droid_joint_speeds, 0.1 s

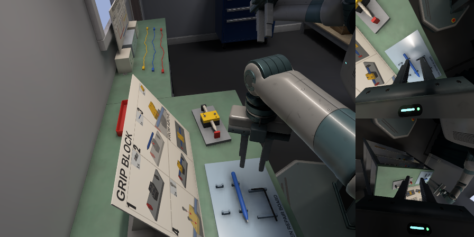R joints 68 49 -33 133 116 -85 59, 403 -120 248, -5 70 -72, -44 63 64, 35. L joints 104 71 -96 131 -82 92 -36, 439 356 99, 1 0 -100, -99 11 -1, 36. Torso joints 605. Base. Camera 498 778 597, 22 -74 -64, -97 -21 -9

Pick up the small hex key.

[0.19, -0.55, -0.42, -0.16, -0.45, 0.13, 0.62, 0.72, 0.15, 0.67, -0.09, 0.04, -0.01, 0.13, 0.17, 0.72, -0.001, 0.000, 0.000, 0.00]
